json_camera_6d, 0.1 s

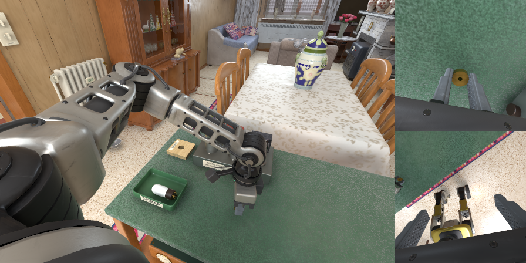R 348 20 49, 0 82 57, 70 41 -58, 110. L 118 210 531, 0 82 57, 15 -57 81, 25. Base. Head 45 35. Camera 1302, 0 -82 -57
{"right": {"position": [0.348, 0.020, 0.049], "rotation": [0.712, -0.403, 0.575, 0.702, 0.409, -0.583], "gripper": 0.110}, "left": {"position": [0.118, 0.210, 0.531], "rotation": [-0.988, -0.089, 0.123, 0.152, -0.567, 0.810], "gripper": 0.025}, "base": [0.000, 0.000, 0.000], "head": [0.793, 0.612]}

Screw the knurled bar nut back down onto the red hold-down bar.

{"right": {"position": [0.348, 0.020, 0.049], "rotation": [0.712, -0.403, 0.575, 0.702, 0.409, -0.583], "gripper": 0.110}, "left": {"position": [0.116, 0.170, 0.533], "rotation": [-0.969, 0.139, -0.203, -0.246, -0.555, 0.794], "gripper": 0.016}, "base": [0.000, 0.000, 0.000], "head": [0.792, 0.611]}
